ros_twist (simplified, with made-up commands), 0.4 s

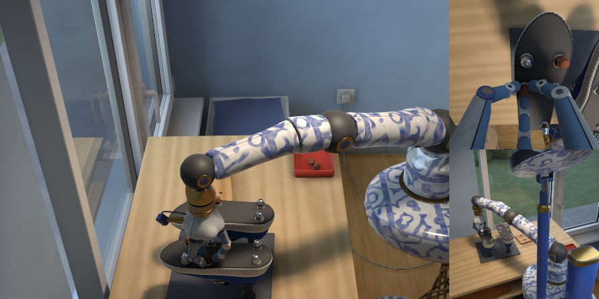R 627 304 175, 0 0 -100, -52 -85 0, 18, tips 0 -16 147, 14 8 147, -16 10 147. Base. Camera 473 1354 1278, 7 -80 -60, -100 -5 -6

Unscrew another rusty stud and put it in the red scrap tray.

twist: {linear: {x: 0.001, y: 0.001, z: -0.002}, angular: {x: 0.00, y: 0.01, z: 0.08}}
gripper: {position: 0.000}
thumb: {thumb_x: 0.000, thumb_y: 0.020, thumb_z: -0.011}
index: {index_x: -0.023, index_y: -0.013, index_z: -0.018}
middle: {middle_x: 0.020, middle_y: -0.015, middle_z: -0.015}
cmd_vel: {linear: {x: 0.000, y: 0.000}, angular: {z: 0.000}}
